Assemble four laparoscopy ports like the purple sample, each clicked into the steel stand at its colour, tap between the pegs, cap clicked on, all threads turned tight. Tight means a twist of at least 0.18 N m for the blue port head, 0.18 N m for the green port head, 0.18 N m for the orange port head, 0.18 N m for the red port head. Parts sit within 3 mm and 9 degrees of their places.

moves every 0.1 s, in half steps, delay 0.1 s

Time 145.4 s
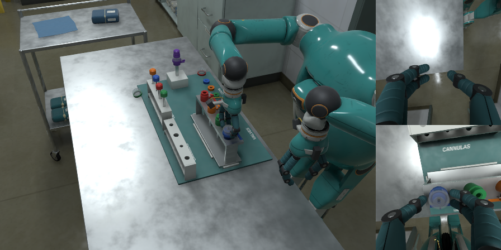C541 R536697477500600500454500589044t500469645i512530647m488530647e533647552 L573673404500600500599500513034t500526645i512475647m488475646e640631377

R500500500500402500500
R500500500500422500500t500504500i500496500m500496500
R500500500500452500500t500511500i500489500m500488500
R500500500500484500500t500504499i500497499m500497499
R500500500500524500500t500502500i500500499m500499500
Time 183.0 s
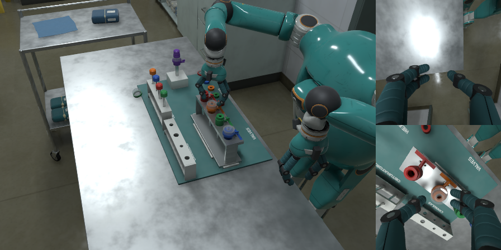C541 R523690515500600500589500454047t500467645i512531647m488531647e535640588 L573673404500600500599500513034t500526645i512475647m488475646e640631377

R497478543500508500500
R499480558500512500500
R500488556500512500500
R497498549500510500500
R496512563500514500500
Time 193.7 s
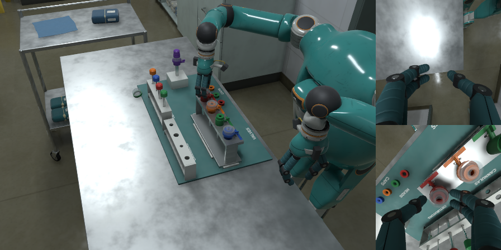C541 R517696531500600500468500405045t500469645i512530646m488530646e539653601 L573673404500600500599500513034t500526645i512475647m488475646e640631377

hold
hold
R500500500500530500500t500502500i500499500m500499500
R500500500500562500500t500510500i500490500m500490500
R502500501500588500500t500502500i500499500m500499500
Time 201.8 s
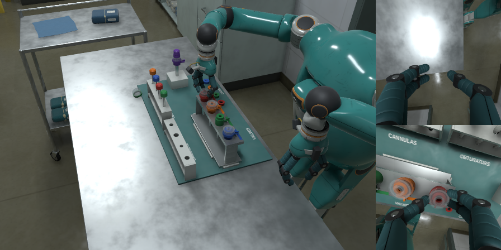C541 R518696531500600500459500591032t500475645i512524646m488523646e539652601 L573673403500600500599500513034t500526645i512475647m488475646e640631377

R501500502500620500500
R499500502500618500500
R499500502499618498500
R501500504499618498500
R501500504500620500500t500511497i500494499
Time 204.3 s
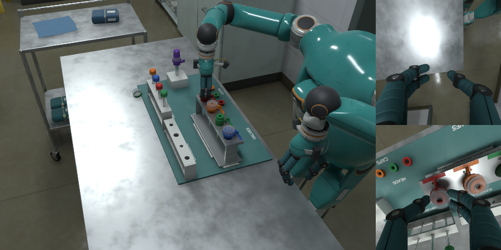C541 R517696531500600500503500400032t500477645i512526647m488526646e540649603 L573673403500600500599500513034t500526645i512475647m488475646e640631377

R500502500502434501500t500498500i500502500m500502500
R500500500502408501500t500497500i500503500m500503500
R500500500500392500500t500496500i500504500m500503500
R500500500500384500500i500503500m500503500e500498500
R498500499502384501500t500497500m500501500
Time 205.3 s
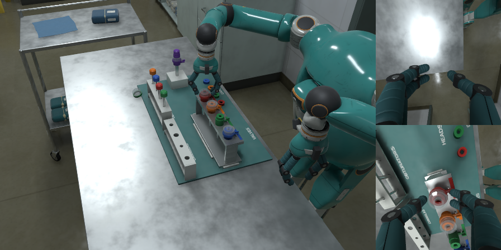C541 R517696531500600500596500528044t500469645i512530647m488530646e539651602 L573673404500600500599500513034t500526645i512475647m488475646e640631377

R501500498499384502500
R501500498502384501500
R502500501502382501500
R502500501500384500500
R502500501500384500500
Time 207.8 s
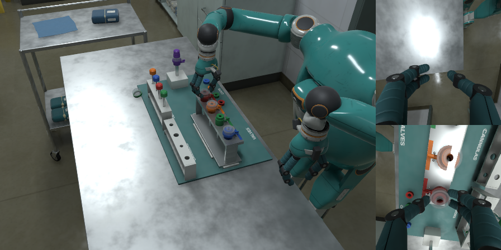C541 R518696531500600500407500464032t500476645i512525646m488526646e539654601 L573673403500600500599500513034t500526645i512475647m488475646e640631377

R499500502500618500500t500509497
R501500502499618498500t500510497
R499500502499618498500
R499500502500620500500
R501500502500620500500
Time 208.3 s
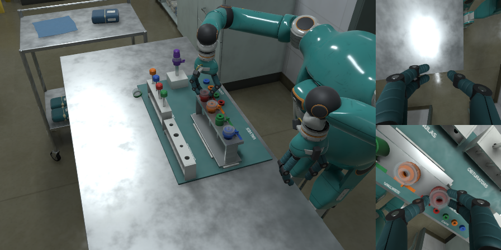C541 R518696530500600500425500566032t500475645i512524647m488524647e539653601 L573673403500600500599500513034t500526645i512475647m488475646e640631377

R501500502500620500500
R501502502501618498500
R499500502501618498500
R501500502498618499500i500493498m500493498
R501502502500620500500
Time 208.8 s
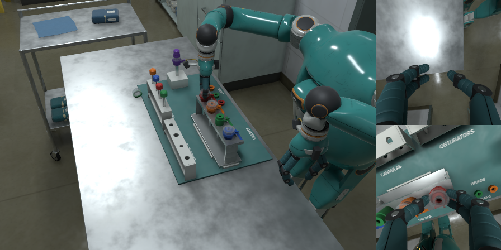C541 R517696530500600500523500597032t500475645i512523647m488524647e539653601 L573673403500600500599500513034t500526645i512475647m488475646e640631377

R501500504501620498500e501490502
R501500504501618498500
R501500504500618500500
R501500504500618500500
R501500504498620499500
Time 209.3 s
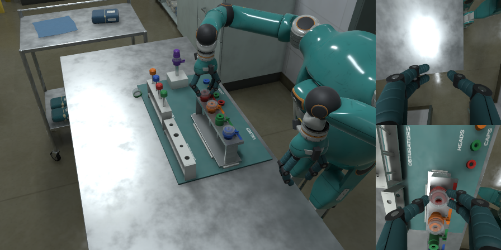C541 R517697531500600500597500526032t500475645i512523646m488524647e539651602 L573673403500600500599500513034t500526645i512475647m488475646e640631377

R501502504499620498500
R501502504501618498500
R501500504501618498500
R503500505500620500500
R503500505500616500500
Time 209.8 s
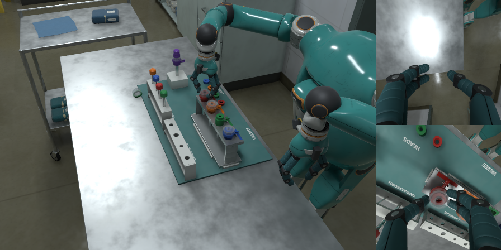C541 R517697531500600500568500426032t500475645i512524647m488525647e539650602 L573673403500600500599500513034t500526645i512475647m488475646e640631377

R503500503501602498500
R503500503501582498500e501490502
R501500502500548500500
R501500502500518500500
hold
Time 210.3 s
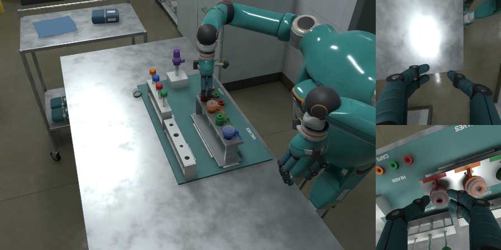C541 R517697531499600500504500400032t500476645i512525647m488525647e539649602 L573673403500600500599500513034t500526645i512475647m488475646e640631377

hold
R501500502500498500500t500505499i500495499m500495499
R501500502500490500500t500499500i500499500m500499500
R501500502500466500500t500498500i500501500m500501500
R501500502500438500500t500497500i500502500m500503500
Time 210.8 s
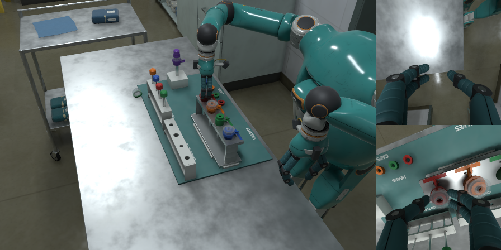C541 R517697531500600500515500401035t500475645i512526647m488527647e540649602 L573673403500600500599500513034t500526645i512475647m488475646e640631377

R500502500500412500500t500496500i500503500m500504500
R500500500500394500500i500503500
R499500498502388501500t500497500
R499500498501386502500t500498500
R499500498500386500500t500498500
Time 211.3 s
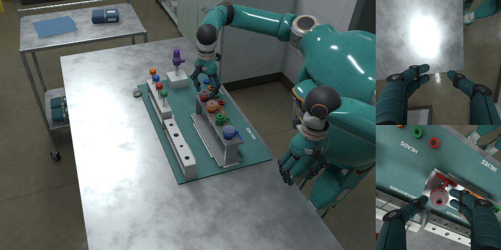C541 R517697531500600500589500454043t500470645i512530647m488531647e539651602 L573673404500600500599500513034t500526645i512475647m488475646e640631377

R500500500500384500500m500500499
R500500500500386500500
R501500498499386502500
R501500498499386502500
R501500498501386502500
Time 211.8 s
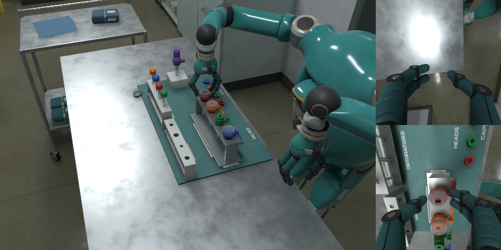C541 R517697531500600500584500555044t500469645i512530647m488530646e539652602 L573673404500600500599500513034t500526645i512475647m488475646e640631377

R501500498502386501500e501496498
R502500499500386500500
R502498501500386500500
R502502501500386500500
R500500500499386502500
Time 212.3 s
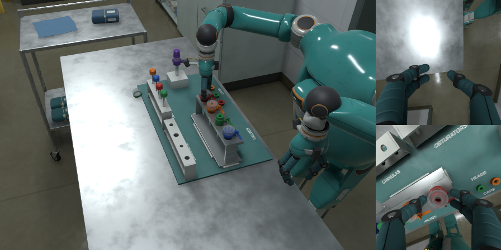C541 R518697531501600500494500600044t500469645i512530647m488531646e539652601 L573673404500600500599500513034t500526645i512475647m488475646e640631377

R502500501501388502500
R502500501502402501500
R500500500500422500500t500504500i500495499m500497500
R500500500500452500500t500511500i500489499m500489500
R500500500500484500500i500494499
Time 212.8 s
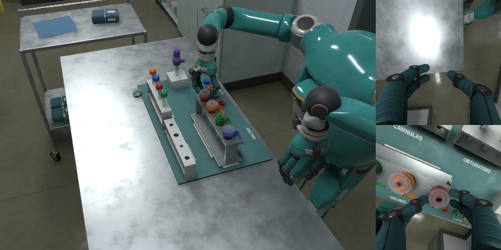C541 R518697531500600500425500566037t500473645i512526647m488527646e539653601 L573673404500600500599500513034t500526645i512475647m488475646e640631377

R500500500500524500500t500501500i500501500m500496500
R500500500500560500500t500503499i500497499
R498500499500588500500t500509497i500492498m500495498
R498500499498606499500t500513496i500490498m500493498
R498500499498614499500t500511497i500492499m500495499
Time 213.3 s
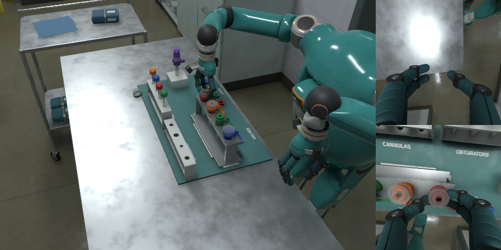C541 R518697531500600500474500596032t500475646i512525646m488523646e539653601 L573673404500600500599500513034t500526645i512475647m488475646e640631377

R496500501500616500500t500512497i500491498m500494499
R495500503501616498500t500513495i500490497m500493498
R497500503500616500500t500515495i500489497m500492498e501490504
R497500505500616500500t500517494i500488496m500491497
R497500505500616500500i500488497
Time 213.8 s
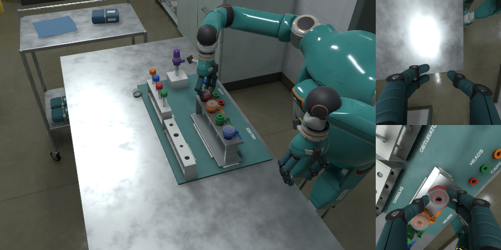C541 R518697530500600500572500570031t500475645i512524646m488522646e539652601 L573673403500600500599500513034t500526645i512475647m488475646e640631377

R496500507501616498500t500516495
R498500508501612498500
R500500508500598500500
R500500508500580500500
R500500508500548500500
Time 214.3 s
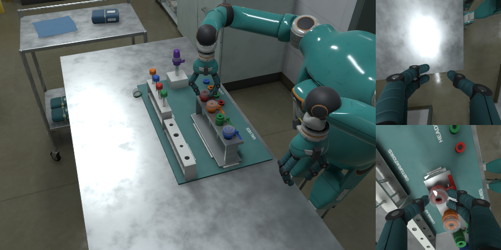C541 R517697530500600499599500484031t500475645i512524647m488523646e539651602 L573673403500600500599500513034t500526645i512475647m488475646e640631377

hold
R502500507502502499500
hold
hold
R502500509502512501500
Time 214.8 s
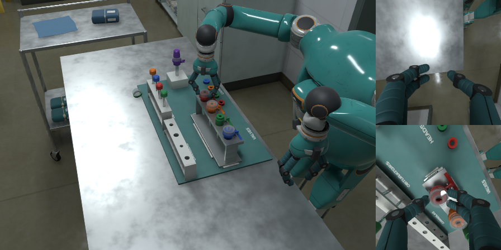C541 R517697530500600499597500476031t500475645i512524647m488523646e539651601 L573673403500600500599500513034t500526645i512475647m488475646e640631377

R502500509500526500500
R502500509500536500500
R504500509502544499500
R504500507502548499500
R504500507501548498500
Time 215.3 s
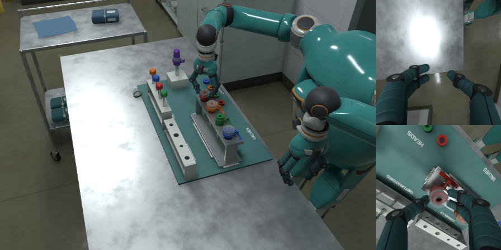C541 R517697530500600499583500445031t500475645i512524647m488523646e539651602 L573673403500600500599500513034t500526645i512475647m488475646e640631377

R504500507501548498500
R504500507501548498500
R504500507502548501500
R505500505502548501500
R505500505501548498500e501490502
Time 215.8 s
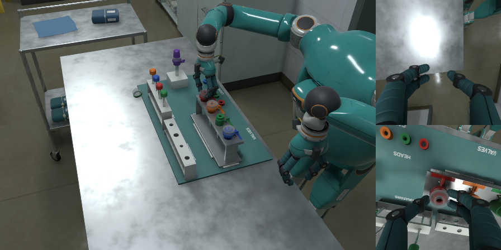C541 R517697531499600500551500414031t500476645i512524647m488525646e539651602 L573673404500600500599500513034t500526645i512475647m488475646e640631377

R503500503501548498500m500488497
R501500502500548500500
R501500502500546500500
R500500500500486500500
Ri500490497m500485496
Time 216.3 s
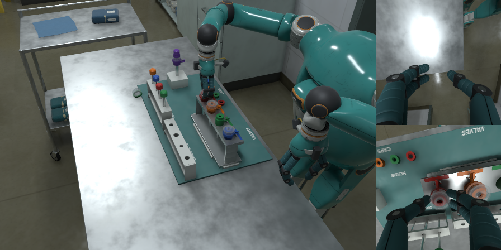C541 R518697531500600500528500404031t500477645i512523647m488526647e539650602 L573673404500600500599500513034t500526645i512475647m488475646e640631377

hold
hold
hold
R500500500500502500500t500509497i500494498m500492498
R500500500500506500500t500501500i500499500m500499500
Rt500499500i500501500m500501500
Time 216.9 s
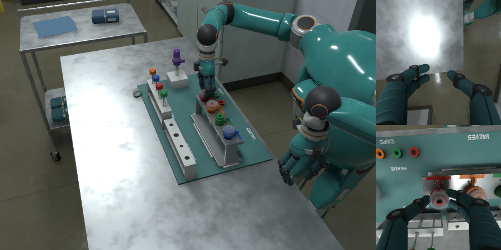C541 R518697531500600500532500405031t500476645i512523647m488525647e539650602 L573673404500600500599500513034t500526645i512475647m488475646e640631377

Rt500498500i500503500m500502500
Rt500497500i500504500m500503500
Rt500495500i500506500m500505500
Rt500495500i500504500
Rm500501500
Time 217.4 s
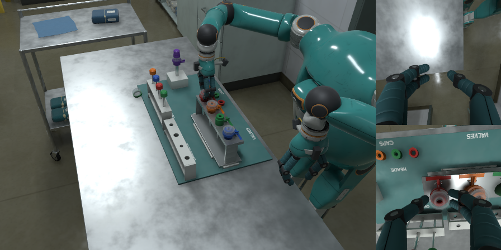C541 R518697531500600500531500405041t500471646i512529647m488530647e539650602 L573673404500600500599500513034t500526645i512475647m488475646e640631377

R500496500t500501500i500499500
R499478502t500506499i500496499m500496499
R500458506t500502500i500497500m500496500
R501458513t500505499i500496499m500495499
R502472523t500499500i500499500m500499500
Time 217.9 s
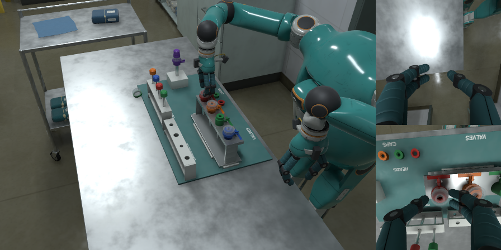C541 R518691532500600500531500405038t500473645i512527646m488528646e540647603 L573673404500600500599500513034t500526645i512475647m488475646e640631377

R504476549
R505476567i500501500
R505486566
R505500553
R502514546
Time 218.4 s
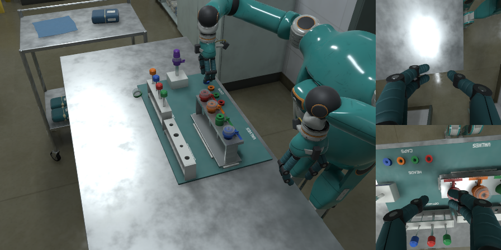C541 R519686546500600500531500405038t500472645i512527646m488527646e548643615 L573673404500600500599500513034t500526645i512475647m488475646e640631377

R503524550502498501500
R504540569
R507554591
R508560602
R508560603
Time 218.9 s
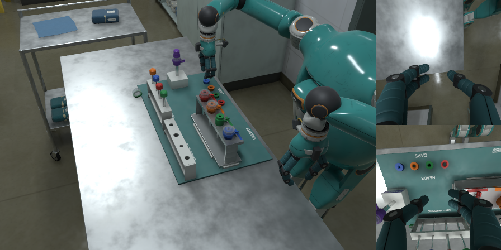C541 R520696565500600500532500405038t500472645i512527646m488527646e562641630 L573673404500600500599500513034t500526645i512475647m488475646e640631377

R508560603500498500500
R506560601
R506560601
R507558597
R506550572
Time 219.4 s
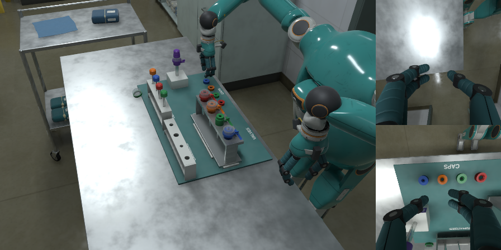C541 R522713592500600500532500405038t500472645i512527646m488527646e579633638 L573673404500600500599500513034t500526645i512475647m488475646e640631377

R503540542
R501524519
hold
hold
R500500500
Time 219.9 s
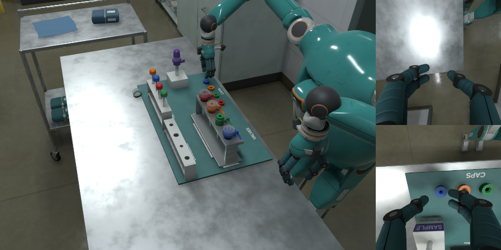C541 R523720601500600500532500405038t500472645i512527646m488527646e581632638 L573673404500600500599500513034t500526645i512475647m488475646e640631377

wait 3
R502520494
R503538490501500498500
R502544492501502498500
R499536498500504500500t500503500i500497500m500496500
R500520500t500511500i500489500m500489500
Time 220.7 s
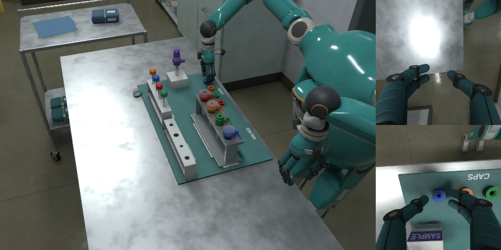C541 R523727599501600500531500405038t500472645i512527646m488527646e578636638 L573673404500600500599500513034t500526645i512475647m488475646e640631377

R500506500500496500500t500502500i500498500m500498500
Rt500501500i500499500m500498500
Rt500499500i500495500m500495500
Rt500499500i500496500m500495500
Ri500495500m500495500
